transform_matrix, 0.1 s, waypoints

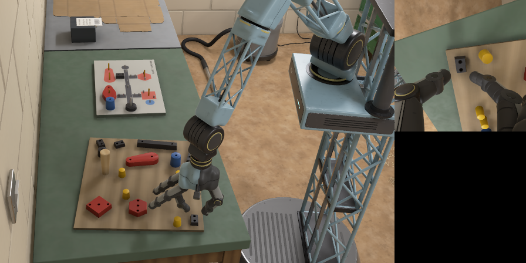R 481 457 920, -1 0 -100, 99 -10 -1, 33, tips 0 -29 175, 30 125 156, 0 27 178, -30 125 157. Base. Camera 540 1535 2031, -3 -79 -61, -100 -3 9
matrix: 0.104 0.994 -0.010 0.481 0.995 -0.104 0.003 0.457 0.001 -0.010 -1.000 0.920; gripper: 0.033; thumb: 0.000 -0.029 0.175; index: 0.030 0.125 0.156; middle: 0.000 0.027 0.178; ring: -0.030 0.125 0.157
base: 0.000 0.000 0.000

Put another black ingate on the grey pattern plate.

matrix: 0.104 0.995 -0.010 0.483 0.995 -0.104 0.003 0.459 0.002 -0.011 -1.000 0.910; gripper: 0.032; thumb: 0.000 -0.029 0.176
